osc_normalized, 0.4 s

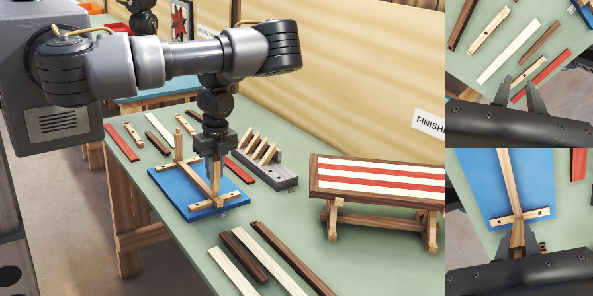R 424 -125 111, 0 0 -100, 100 0 0, 19. L 439 391 210, 1 0 -100, -87 -50 0, 28. Base. Camera -66 -1016 714, 44 77 -46, 87 -49 1

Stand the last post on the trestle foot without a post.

[-0.002, -0.005, -0.048, 0.000, 0.000, 0.000, 1.00, 0.000, 0.000, 0.000, 0.000, 0.000, 0.000, 0.49, 0.000, 0.000, 0.000]
